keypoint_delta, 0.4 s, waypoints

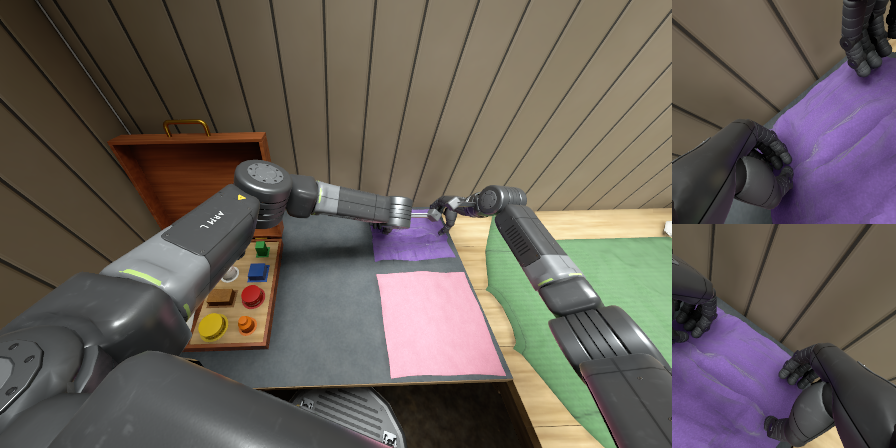R 315 566 493, -15 99 -2, -16 -1 99, 50, tips 15 14 124, 21 79 125, 4 79 125, -12 80 121, -28 82 109. L 152 594 487, -1 100 1, -2 1 -100, 5, tips 17 -45 118, 21 -64 124, 4 -65 124, -13 -66 122, -27 -68 109. Base. Head 18 48. Camera 1428, 0 75 66, 100 1 0

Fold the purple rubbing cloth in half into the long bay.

R500500499499499505501500496t500499500i500500500m500500500r500500500l500500500 L500500500499499469500499530t498523506i500490502m500493503r500495500l500495500 B500500500
